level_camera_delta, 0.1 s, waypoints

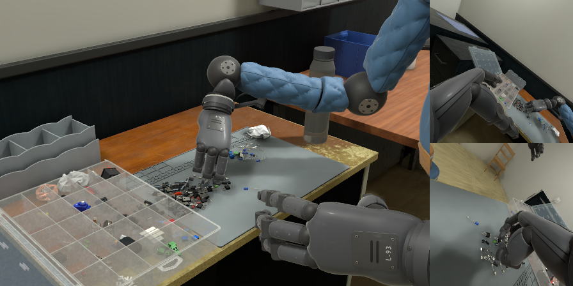R -4 495 860, -19 98 -3, -6 -4 -100, 0, tips 17 36 108, 25 57 109, 6 44 75, -13 40 67. L 118 299 464, -8 33 94, 100 -1 9, 96, tips 17 13 122, 29 -106 123, 6 -107 125, -18 -107 121. Camera 1266, 0 43 90, 100 -1 0

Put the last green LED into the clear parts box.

R504503499501488502501t500500500i500500500m500500500r500500500 L499500500
